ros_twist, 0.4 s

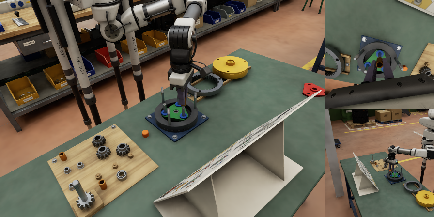R 674 -5 117, 1 1 -100, 45 -89 0, 18. Base. Camera 1132 -438 591, -62 46 -63, 64 76 -8

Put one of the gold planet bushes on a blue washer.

twist: {linear: {x: 0.001, y: 0.000, z: -0.061}, angular: {x: 0.00, y: 0.00, z: 0.00}}
gripper: {position: 0.009}
cmd_vel: {linear: {x: 0.000, y: 0.000}, angular: {z: 0.000}}
